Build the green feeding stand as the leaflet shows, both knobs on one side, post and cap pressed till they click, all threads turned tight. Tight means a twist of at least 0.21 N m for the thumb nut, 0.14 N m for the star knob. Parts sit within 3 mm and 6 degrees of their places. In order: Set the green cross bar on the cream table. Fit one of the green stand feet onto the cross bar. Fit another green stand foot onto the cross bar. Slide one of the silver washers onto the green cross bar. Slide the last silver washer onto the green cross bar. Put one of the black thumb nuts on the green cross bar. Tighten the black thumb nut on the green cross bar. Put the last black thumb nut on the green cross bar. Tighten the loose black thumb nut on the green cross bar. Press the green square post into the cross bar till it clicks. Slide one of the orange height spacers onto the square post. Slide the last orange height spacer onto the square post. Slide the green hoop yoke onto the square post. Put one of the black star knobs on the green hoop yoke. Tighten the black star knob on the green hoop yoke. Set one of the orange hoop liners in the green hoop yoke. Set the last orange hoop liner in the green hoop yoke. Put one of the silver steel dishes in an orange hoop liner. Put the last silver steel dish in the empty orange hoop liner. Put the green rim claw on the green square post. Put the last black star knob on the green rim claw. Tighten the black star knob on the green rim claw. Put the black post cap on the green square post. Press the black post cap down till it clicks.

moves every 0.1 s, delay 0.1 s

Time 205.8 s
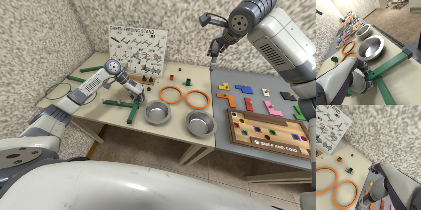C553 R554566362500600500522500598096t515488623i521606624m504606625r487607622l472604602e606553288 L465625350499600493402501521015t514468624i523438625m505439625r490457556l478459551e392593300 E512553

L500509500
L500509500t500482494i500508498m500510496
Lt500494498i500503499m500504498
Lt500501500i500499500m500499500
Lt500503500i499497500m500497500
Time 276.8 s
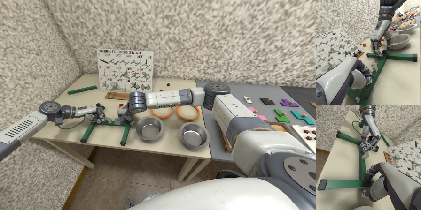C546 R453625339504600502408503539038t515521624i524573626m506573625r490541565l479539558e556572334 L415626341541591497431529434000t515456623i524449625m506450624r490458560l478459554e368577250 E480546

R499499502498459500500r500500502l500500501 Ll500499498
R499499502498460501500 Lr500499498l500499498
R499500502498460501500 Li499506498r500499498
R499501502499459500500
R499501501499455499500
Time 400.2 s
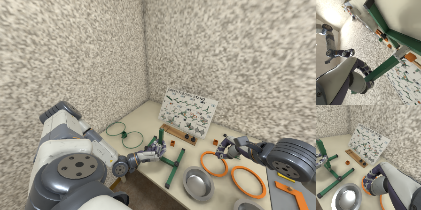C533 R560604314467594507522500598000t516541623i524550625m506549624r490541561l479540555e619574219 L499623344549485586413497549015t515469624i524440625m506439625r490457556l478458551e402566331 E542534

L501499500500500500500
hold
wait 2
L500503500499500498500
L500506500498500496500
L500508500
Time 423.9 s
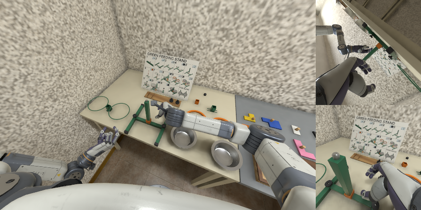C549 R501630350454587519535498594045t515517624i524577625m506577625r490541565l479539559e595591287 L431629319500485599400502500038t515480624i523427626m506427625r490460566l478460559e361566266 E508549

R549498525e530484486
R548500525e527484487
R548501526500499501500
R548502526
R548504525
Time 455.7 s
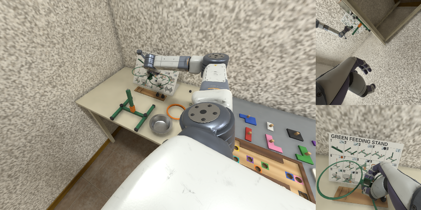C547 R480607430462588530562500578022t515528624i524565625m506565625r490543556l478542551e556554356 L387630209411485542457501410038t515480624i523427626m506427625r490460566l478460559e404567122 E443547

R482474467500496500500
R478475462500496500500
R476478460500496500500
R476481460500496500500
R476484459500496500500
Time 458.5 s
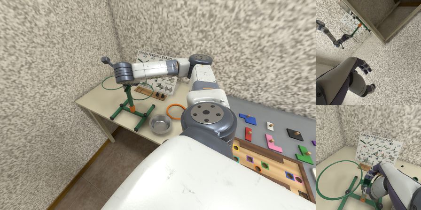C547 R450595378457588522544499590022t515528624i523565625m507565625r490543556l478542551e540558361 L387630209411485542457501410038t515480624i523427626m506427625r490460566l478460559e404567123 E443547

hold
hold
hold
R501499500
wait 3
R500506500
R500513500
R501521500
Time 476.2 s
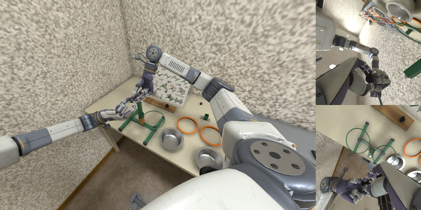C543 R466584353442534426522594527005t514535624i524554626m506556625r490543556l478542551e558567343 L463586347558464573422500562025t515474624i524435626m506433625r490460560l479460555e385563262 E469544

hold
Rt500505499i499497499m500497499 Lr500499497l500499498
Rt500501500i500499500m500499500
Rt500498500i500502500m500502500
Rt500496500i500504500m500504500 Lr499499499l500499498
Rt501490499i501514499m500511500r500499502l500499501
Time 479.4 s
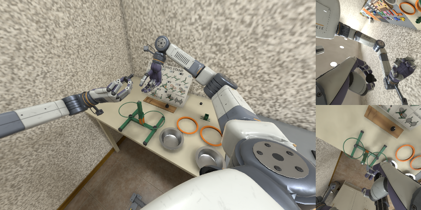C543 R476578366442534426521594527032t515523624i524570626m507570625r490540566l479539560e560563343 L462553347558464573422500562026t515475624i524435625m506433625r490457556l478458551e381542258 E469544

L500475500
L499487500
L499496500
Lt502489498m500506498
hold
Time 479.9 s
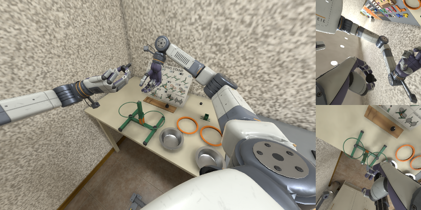C543 R476578366442534426522594527032t515523624i524570626m507570625r490540566l479539560e560563343 L462546347558464573422500562026t515475624i524435625m506433625r490457556l478458551e380538257 E469544

hold
B501501495
B503502486
B506503476
R501501501 B509504467
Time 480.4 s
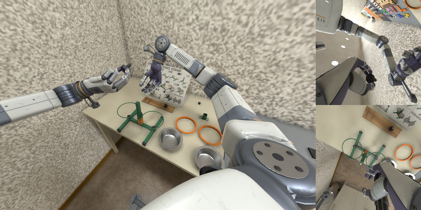C543 R476577366442535426522594527032t515523624i524570626m507570625r490540566l479539560e560563344 L462546347558463573422500562026t516475624i524435625m506434625r490457556l478458551e381539257 E469544

B511506459
B512508451
B514510442
B515512436
B516513431
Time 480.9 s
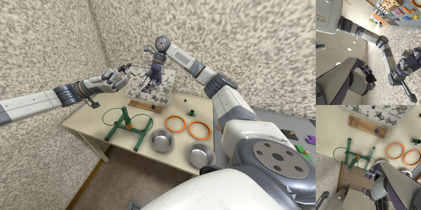C543 R476578366442534426522594527032t515523624i524570626m507570625r490540566l479539560e560563344 L462546347558464573422500562026t516475624i524435625m506434625r490457556l478458551e381539257 E469544

B517515427
B517517424
B516519421
B515520420
B514520421
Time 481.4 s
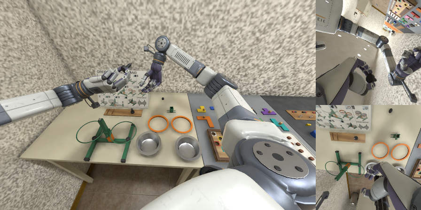C543 R476578366442534426522594527032t515523624i524570626m507570625r490540566l479539560e560563343 L462546347558464573422500562026t516475624i524435625m506434625r490457556l478458551e381538257 E469544

B513521422
B511520426
Lt500488497i499505499m500505498 B508520429
B507519433
B506517440
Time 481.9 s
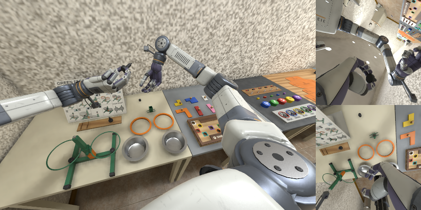C543 R476578366442534426521594527032t515523624i524570626m507570625r490540566l479539560e560563343 L462546347558464573422500562026t516475624i524435626m506433625r490457556l478458551e381538257 E469544

B504515447
B503513454
B502510462
B501508471
Lt500488497i499506498m499506498 B500505481
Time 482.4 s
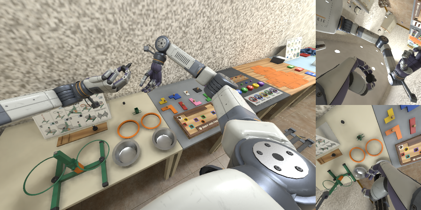C543 R476578366442534426521594527032t515523624i524570626m507570625r490540566l479539560e560563343 L462546347558464573422500562026t515474624i524435626m507433625r490457556l478458551e381538257 E469544

B500503490
Lt501487496
Lt501487497
hold
hold
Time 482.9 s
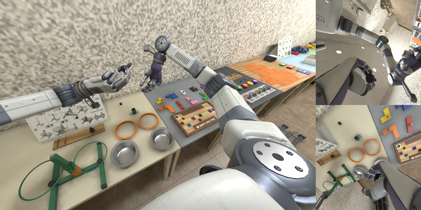C543 R476578366442534426522594527032t515523624i524570626m507570625r490540566l479539560e560563343 L462546347558464573422500562025t515474624i523435625m506433625r490457556l478458551e381538257 E469544

hold
E503500
E519503
E548509
E582515
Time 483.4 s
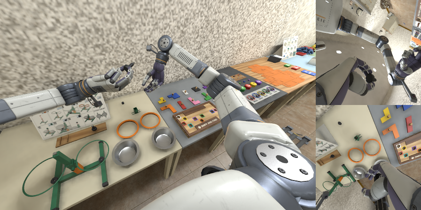C544 R487577367437534431523594525032t515523624i524570626m507570625r490540566l479539560e568563338 L471546350563464568427500568025t515474624i524435625m506433625r490457556l478458551e383538266 E473544

E611521
E630524
E635525
E625523
E602519
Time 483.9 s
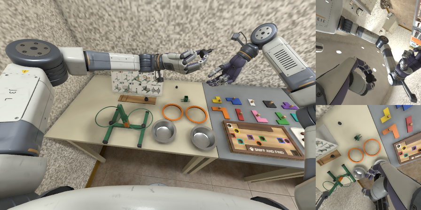C551 R573575345407534484534594506032t515523624i524570626m507570625r490540566l479539560e621560273 L551543341592464516483500599025t515474624i523435625m506433625r490457556l478458551e429536328 E510551

E569512
hold
hold
hold
hold
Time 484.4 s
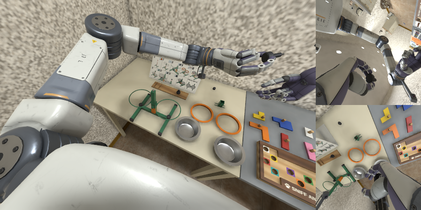C553 R599574324406534507534594497032t515523624i524570626m507570625r490540566l479539560e627559242 L576542325593464493507500600025t515474624i523435625m506433625r490457556l478458551e455535342 E524554

hold
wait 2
L499498499497498500500
L496496499493495499500
L488494498489493498500
L480494497485491498500t500487497
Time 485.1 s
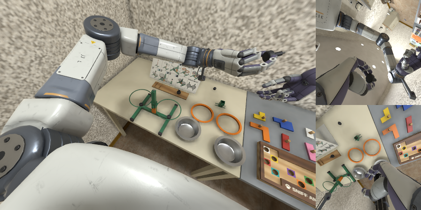C553 R599574324406534507534594497032t515523624i524570626m507570625r490540566l479539560e627559242 L573541325593462503501510600025t515474624i523435625m506433625r490457556l478458551e450538343 E524554

L470496496484490498500
L463499496485490498500i499507498m500507497
L456502496484491497500t500486496
L451505496484491497500t500485496m500508497
L449509496485491498500t501484495i499507498
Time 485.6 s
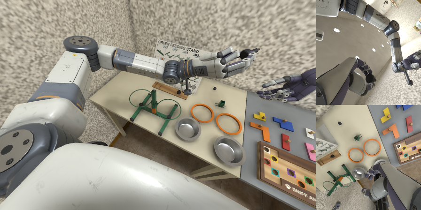C553 R599574324406534507534594497032t515523624i524570626m507570625r490540566l479539560e627559242 L552541324588464531484540590025t514474624i523435625m506434625r490457556l478458551e425551340 E524554

L448513496486491498500t501484496
L448516497487491498500e451515477
L450519498488492498500e454509475
L451523499487492498500e456508472
L452525499487493497500e460506471
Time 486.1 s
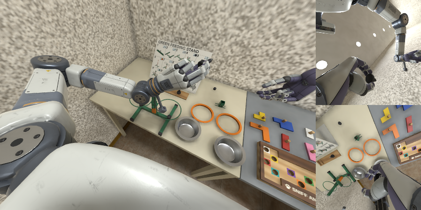C553 R599574324406534507534594497032t515523624i524570626m507570625r490540566l479539560e627560242 L524551323580472554472561574025t514474624i523435625m506434625r490457556l478458551e398559327 E524554

L454529500488493498500
L457532501489493498500
L459536501489493498500
L462539502489493498500
L466542503489493498500
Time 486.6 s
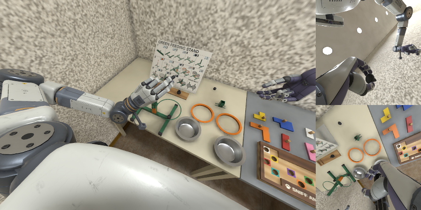C553 R599574324406534507534594497032t515523624i524570626m507570625r490540566l479539560e627559242 L500569324570483569466577554025t514474624i523435625m506434625r490457556l478458551e382561312 E524554

L469545504489493499500
L474547504489494499500
L477549505490494499500
L481551505490494498500e510518507
L485552506490494498500e515522510
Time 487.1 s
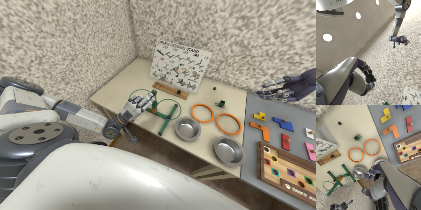C553 R599574324406534507534594497032t515523624i524570626m507570625r490540566l479539560e627559242 L485595327561496579463587533025t514474624i523435625m506434625r490457556l478458551e382567310 E524554

L489552506491494499500
L492552506492494500500
L496548506493495500500
L498542505493496499500
L500534504494496499500
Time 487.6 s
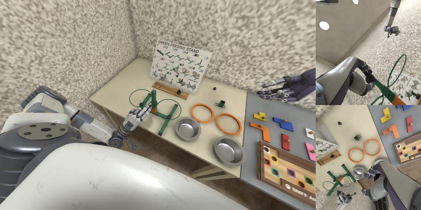C553 R599574324406534507534594497032t515523624i524570626m507570625r490540566l479539560e627559242 L481623330553507584462591516025t514474624i523435625m506434625r490457556l478458551e391582313 E524554

L501527504496497500500e514516503
L501520503497498500500
L501514502498498500500
L501508501
L500502500
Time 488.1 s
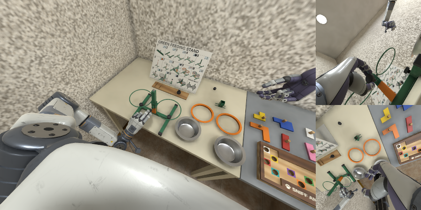C553 R599574324406534507534594497032t515523624i524570626m507570625r490540566l479539560e627559242 L481633332550511586462592510025t514474624i523435625m506434625r490457556l478458551e396588313 E524554

L500500500499500500500
hold
L500499500
hold
hold
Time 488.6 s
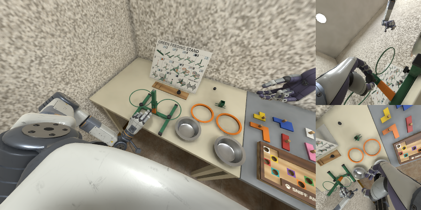C553 R599574324406534507534594497032t515523624i524570626m507570625r490540566l479539560e627559242 L481633332550512586462592509025t514474624i523435625m506434625r490457556l478458551e396588313 E524554

hold
L501500501
L503500503501499500500
L503500504
L502499503
L502499503
L502499504
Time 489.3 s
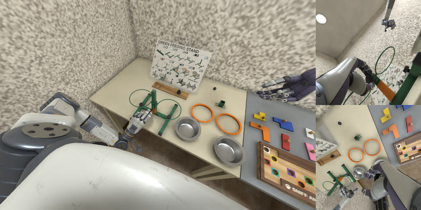C553 R599574324406534507534594497032t515523624i524570626m507570625r490540566l479539560e627559242 L482633333549511586462592510025t514474624i523435625m506434625r490457556l478458551e396589314 E524554

L502500505
L503500505
hold
hold
hold
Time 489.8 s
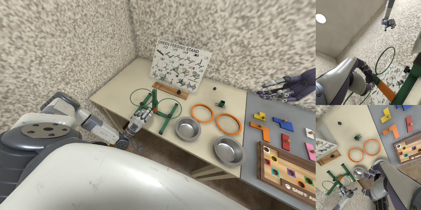C553 R599574324406534507534594497032t515523624i524570626m507570625r490540566l479539560e627559242 L483632335549511586462592510025t514474624i523435625m506434625r490457556l478458551e397589314 E524554

L499501499
L498501497t502484495
hold
hold
hold
hold
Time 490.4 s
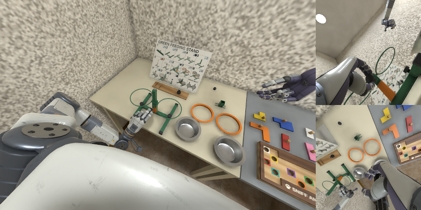C553 R599574324406534507534594497032t515523624i524570626m507570625r490540566l479539560e627559242 L482633334549511586462592510025t515474624i523435625m506434625r490457556l478458551e396589314 E524554

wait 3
L502501500502497499500
L504502501504495498500
L504501502503496498500
L502500503
L501499503
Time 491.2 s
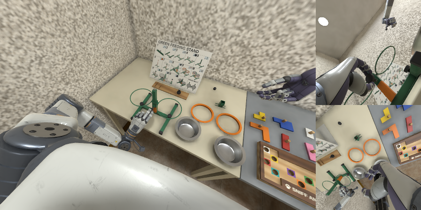C553 R599574324406534507534594497032t515523624i524570626m507570625r490540566l479539560e627559242 L483633334545507589464592512025t515474624i523435625m506434625r490457556l478458551e399592313 E524554

L501499504
L502499505
L503500506
hold
hold
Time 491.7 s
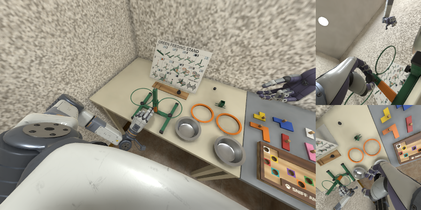C553 R599574324406534507534594497032t515523624i524570626m507570625r490540566l479539560e627559242 L484633336545507589464592512025t515474624i523435625m506434625r490457556l478458551e399592314 E524554

L500500501
hold
hold
L499500499
L498500497
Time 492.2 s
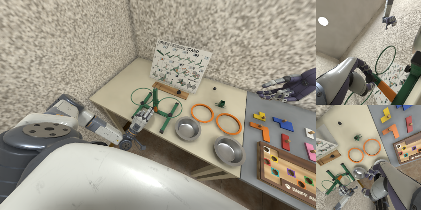C553 R599574324406534507534594497032t515523624i524570626m507570625r490540566l479539560e627559242 L484633336545507589464592512025t515474624i523435625m506434625r490457556l478458551e399592314 E524554

hold
hold
hold
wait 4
L502501500501500500500
L504502501501499500500
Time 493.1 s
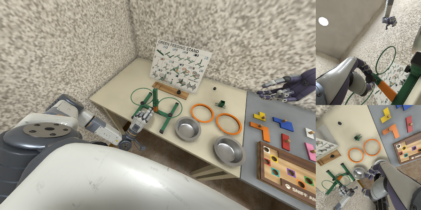C553 R599574324406534507534594497032t515523624i524570626m507570625r490540566l479539560e627559242 L484633335545506589464592512025t515474624i523435625m506434625r490457556l478458551e399592314 E524554

L503501502
L502499503
L501499504t500484496
L501499505
L502499505
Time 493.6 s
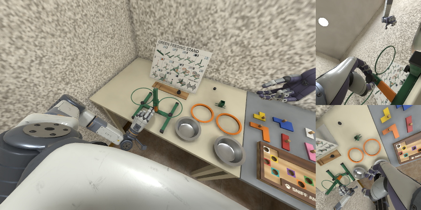C553 R599574324406534507534594497032t515523624i524570626m507570625r490540566l479539560e627559242 L485633337544506589463592512025t515474624i523435625m506434625r490457556l478458551e400592314 E524554

L503500505
hold
hold
hold
L500501499
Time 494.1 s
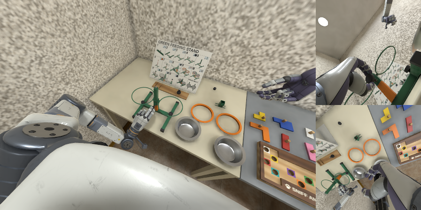C553 R599574324406534507534594497032t515523624i524570626m507570625r490540566l479539560e627559242 L485633338544506589464592512025t514474624i523435625m506433625r490457556l478458551e400592314 E524554

L499501497
hold
hold
hold
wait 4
L500500502502500499500e504501503
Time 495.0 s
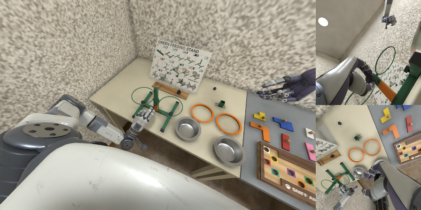C553 R599574324406534507534594497032t515523624i524570626m507570625r490540566l479539560e627559242 L485633337544506589463592512025t514474624i523435625m506433625r490457556l478458551e400593314 E524554

L500500503504501498500e506502504
L500499504
L500499504
L500499504
L501499504
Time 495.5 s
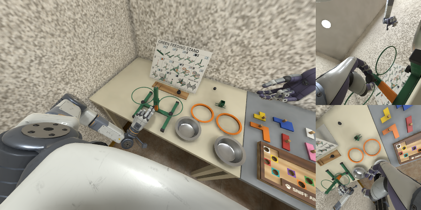C553 R599574324406534507534594497032t515523624i524570626m507570625r490540566l479539560e627559242 L485633339545502589465593516025t514474624i523435625m506433625r490457556l478458551e402592315 E524554

L503499505t502484496
L503500506
L502500504
hold
hold
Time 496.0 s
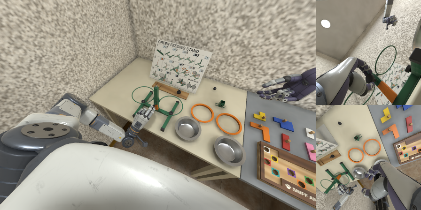C553 R599574324406534507534594497032t515523624i524570626m507570625r490540566l479539560e627559242 L486632340545502589465592515025t515474624i523435625m506434625r490457556l478458551e402592316 E524554

hold
hold
L499500498
L497500495
hold
L499501498
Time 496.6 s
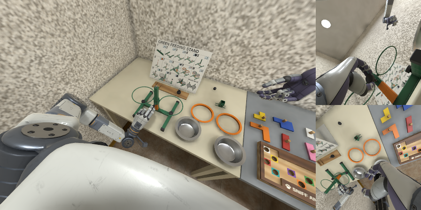C553 R599574324406534507534594497032t515523624i524570626m507570625r490540566l479539560e627559242 L485632339545502589465592515025t515474624i523435625m506434625r490457556l478458551e401592315 E524554

hold
hold
hold
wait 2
L501500500503496498500e503508495
L502501501506493497500e505515491
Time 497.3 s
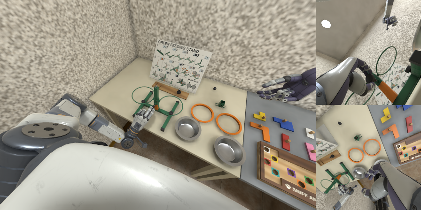C553 R599574324406534507534594497032t515523624i524570626m507570625r490540566l479539560e627559242 L485632339544501590465592516025t515474624i523435625m506434625r490457556l478458551e402594314 E524554

L501502500
hold
hold
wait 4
L501501500
L501502500501500499500
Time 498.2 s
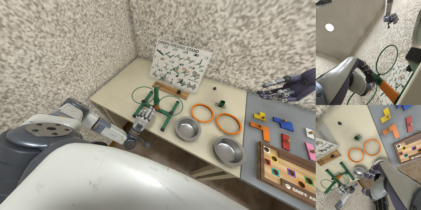C553 R599574324406534507534594497032t515523624i524570626m507570625r490540566l479539560e627559242 L485633339540496592467592518025t515474624i523435625m506434625r490457556l478458551e403597313 E524554

L501501502
L501499503
L501498503
L501498503
L502499504
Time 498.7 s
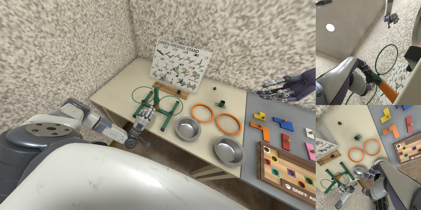C553 R599574324406534507534594497032t515523624i524570626m507570625r490540566l479539560e627559242 L486633340540495592467593519025t515474624i523435625m506434625r490457556l478458551e404597313 E524554

L502500504
L502500503
hold
hold
L500501502502502500500
L500502503504504501500
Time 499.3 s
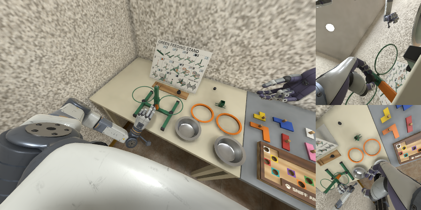C553 R599574324406534507534594497032t515523624i524570626m507570625r490540566l479539560e627559242 L486633341540495592467593519025t515474624i523435625m506434625r490457556l478458551e404597313 E524554

L500501503506503506500
L500500502508501512500
L500500501508500515500t499484496m501508497
L500500501508500516500
L500500501508500515500
